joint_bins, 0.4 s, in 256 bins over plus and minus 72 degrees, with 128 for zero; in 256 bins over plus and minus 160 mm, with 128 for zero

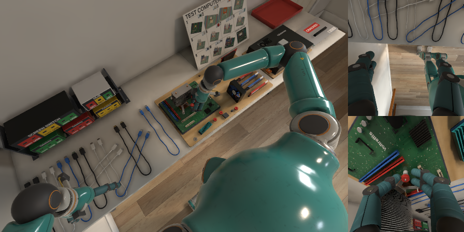R joints 84 68 -65 121 78 -71 -74, 456 -135 52, 16 23 -96, -84 54 -1, 22, tips 0 -20 146, 12 19 147, -12 19 146. L joints 54 137 -31 131 -53 71 -65, 303 384 218, 0 0 -100, 0 -100 0, 126, tips 0 75 145, 12 -74 147, -12 -74 147. Torso joints 426. Base. Camera 153 154 795, 38 -21 -90, -58 -81 -5

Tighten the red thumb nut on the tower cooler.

128 128 128 128 127 127 129 22 128 132 128 128 124 128 128 125 128 128 128 128 128 128 128 128 255 128 128 128 128 128 128 128 128 128 128 128 128 128
